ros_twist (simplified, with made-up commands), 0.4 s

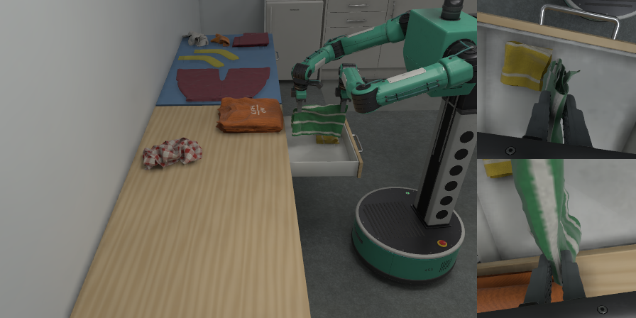R 615 -189 906, -2 -9 -100, 13 99 -10, 12. L 402 -164 905, -1 -10 -99, 12 99 -10, 15. Base. Camera 1077 1649 1896, -7 -82 -57, -99 10 -3

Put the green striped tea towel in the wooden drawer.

right_twist: {linear: {x: -0.002, y: -0.013, z: -0.123}, angular: {x: 0.00, y: 0.00, z: 0.00}}
right_gripper: {position: 0.007}
left_twist: {linear: {x: 0.000, y: -0.014, z: -0.122}, angular: {x: 0.00, y: 0.00, z: 0.00}}
left_gripper: {position: 0.007}
cmd_vel: {linear: {x: 0.000, y: 0.000}, angular: {z: 0.000}}
